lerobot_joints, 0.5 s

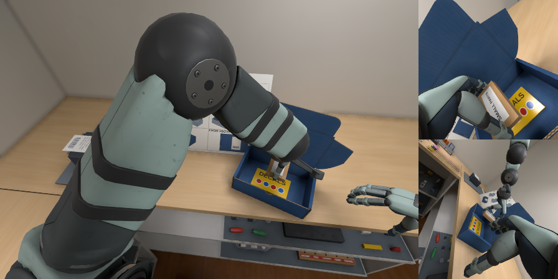R joints 147 63 28 114 19 -38 -98, 443 -205 984, 7 25 -97, 25 93 26, 81, tips 12 -10 103, 18 89 104, 3 89 106, -11 90 102. L joints 143 -12 32 105 28 -3 20, 524 9 940, 0 0 -100, -100 0 0, 81, tips 13 14 102, 18 -87 105, 4 -84 105, -10 -84 103. Torso joints 681. Base. Head 28 47. Camera 124 35 1414, 60 32 -73, 47 -88 0
{"right_j1.pos": 147.2, "right_j2.pos": 63.4, "right_j3.pos": 28.3, "right_j4.pos": 113.8, "right_j5.pos": 19.4, "right_j6.pos": -37.7, "right_j7.pos": -98.0, "right_grip.pos": 100, "right_thumb_x.pos": 12.2, "right_thumb_y.pos": -9.9, "right_thumb_z.pos": 103.4, "right_index_x.pos": 17.5, "right_index_y.pos": 88.9, "right_index_z.pos": 104.3, "right_middle_x.pos": 3.1, "right_middle_y.pos": 89.5, "right_middle_z.pos": 105.7, "right_ring_x.pos": -10.7, "right_ring_y.pos": 89.6, "right_ring_z.pos": 102.1, "left_j1.pos": 143.3, "left_j2.pos": -12.3, "left_j3.pos": 32.4, "left_j4.pos": 104.6, "left_j5.pos": 27.5, "left_j6.pos": -3.1, "left_j7.pos": 20.2, "left_grip.pos": 100, "left_thumb_x.pos": 12.6, "left_thumb_y.pos": 13.7, "left_thumb_z.pos": 101.9, "left_index_x.pos": 17.8, "left_index_y.pos": -86.6, "left_index_z.pos": 105.1, "left_middle_x.pos": 3.6, "left_middle_y.pos": -84.0, "left_middle_z.pos": 105.2, "left_ring_x.pos": -10.2, "left_ring_y.pos": -84.2, "left_ring_z.pos": 102.6, "t1.pos": 681.3, "forward.pos": 0.0, "left.pos": 0.0, "turn_left.pos": 0.0, "pan.pos": 28.0, "tilt.pos": 47.0}

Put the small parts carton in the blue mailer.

{"right_j1.pos": 147.2, "right_j2.pos": 63.4, "right_j3.pos": 28.3, "right_j4.pos": 113.8, "right_j5.pos": 19.4, "right_j6.pos": -37.7, "right_j7.pos": -98.1, "right_grip.pos": 100, "right_thumb_x.pos": 12.3, "right_thumb_y.pos": -10.2, "right_thumb_z.pos": 103.5, "right_index_x.pos": 17.4, "right_index_y.pos": 88.9, "right_index_z.pos": 104.9, "right_middle_x.pos": 3.2, "right_middle_y.pos": 89.7, "right_middle_z.pos": 105.7, "right_ring_x.pos": -11.0, "right_ring_y.pos": 89.7, "right_ring_z.pos": 102.1, "left_j1.pos": 132.9, "left_j2.pos": -11.7, "left_j3.pos": 33.5, "left_j4.pos": 103.2, "left_j5.pos": 32.1, "left_j6.pos": 5.3, "left_j7.pos": 19.1, "left_grip.pos": 88, "left_thumb_x.pos": 10.9, "left_thumb_y.pos": 5.5, "left_thumb_z.pos": 103.7, "left_index_x.pos": 17.5, "left_index_y.pos": -80.3, "left_index_z.pos": 107.2, "left_middle_x.pos": 3.2, "left_middle_y.pos": -76.8, "left_middle_z.pos": 105.3, "left_ring_x.pos": -10.2, "left_ring_y.pos": -81.6, "left_ring_z.pos": 103.0, "t1.pos": 681.5, "forward.pos": 0.1, "left.pos": 0.1, "turn_left.pos": 0.0, "pan.pos": 27.9, "tilt.pos": 47.0}
